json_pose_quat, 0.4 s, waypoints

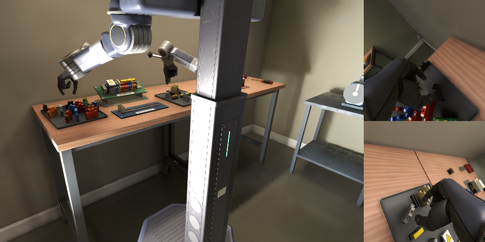R 523 -270 928, 2 -3 -100, 63 -78 3, 21, tips 15 22 124, 15 71 125, 6 44 74, -10 40 66, -21 39 60. L 647 284 913, 0 3 -100, -20 -98 -3, 22, tips 15 -21 125, 15 -73 126, 6 -44 74, -10 -40 66, -21 -39 59. Base. Camera -572 562 1235, 69 -61 -39, -65 -76 3
{"right": {"position": [0.523, -0.270, 0.928], "rotation": [0.016, 0.943, 0.332, 0.006], "gripper": 0.021, "thumb": [0.015, 0.022, 0.124], "index": [0.015, 0.071, 0.125], "middle": [0.006, 0.044, 0.074], "ring": [-0.010, 0.040, 0.066], "little": [-0.021, 0.039, 0.060]}, "left": {"position": [0.647, 0.284, 0.913], "rotation": [0.015, -0.995, 0.102, 0.000], "gripper": 0.022, "thumb": [0.015, -0.021, 0.125], "index": [0.015, -0.073, 0.126], "middle": [0.006, -0.044, 0.074], "ring": [-0.010, -0.040, 0.066], "little": [-0.021, -0.039, 0.059]}, "base": [0.000, 0.000, 0.000]}

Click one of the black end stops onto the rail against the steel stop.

{"right": {"position": [0.523, -0.267, 0.904], "rotation": [0.015, 0.947, 0.322, 0.005], "gripper": 0.022, "thumb": [0.015, 0.021, 0.124], "index": [0.015, 0.072, 0.125], "little": [-0.021, 0.038, 0.060]}, "left": {"position": [0.648, 0.283, 0.893], "rotation": [0.016, -0.995, 0.103, -0.001], "gripper": 0.023, "ring": [-0.010, -0.040, 0.067]}}
